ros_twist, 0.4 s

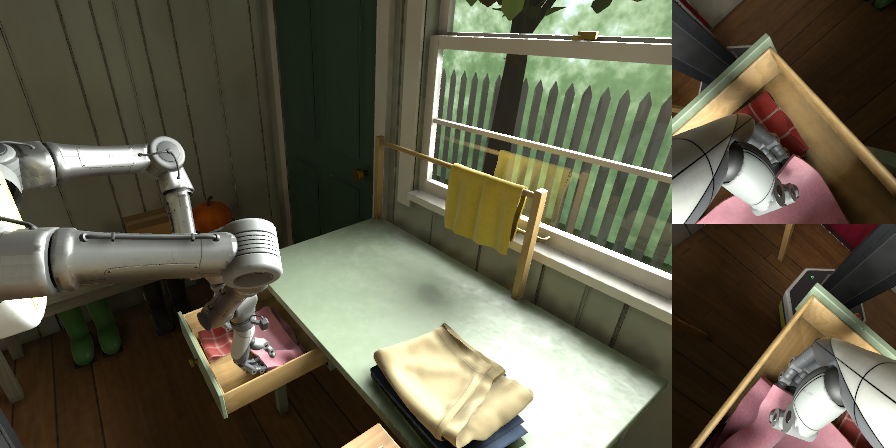R 545 -98 746, 63 2 -77, -77 -3 -63, 19, tips 16 33 134, 25 68 135, 7 68 135, -11 69 131. L 557 118 747, 64 -4 -77, 77 -5 64, 17, tips 16 -34 134, 25 -67 135, 7 -67 135, -12 -68 132. Base. Camera 263 -897 1598, 48 74 -46, 83 -56 -2

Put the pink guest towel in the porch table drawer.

right_twist: {linear: {x: -0.048, y: -0.002, z: 0.004}, angular: {x: 0.00, y: 0.07, z: 0.00}}
right_gripper: {position: 0.031}
right_thumb: {thumb_x: -0.003, thumb_y: -0.012, thumb_z: 0.001}
right_index: {index_x: 0.000, index_y: 0.012, index_z: 0.000}
right_middle: {middle_x: 0.000, middle_y: 0.012, middle_z: 0.000}
right_ring: {ring_x: 0.000, ring_y: 0.012, ring_z: 0.000}
left_twist: {linear: {x: -0.047, y: 0.001, z: 0.002}, angular: {x: -0.01, y: 0.06, z: 0.00}}
left_gripper: {position: 0.027}
left_thumb: {thumb_x: -0.001, thumb_y: 0.009, thumb_z: 0.000}
left_index: {index_x: 0.000, index_y: -0.011, index_z: -0.002}
left_middle: {middle_x: 0.000, middle_y: -0.011, middle_z: -0.002}
left_ring: {ring_x: 0.000, ring_y: -0.009, ring_z: 0.000}
cmd_vel: {linear: {x: 0.000, y: 0.000}, angular: {z: 0.000}}
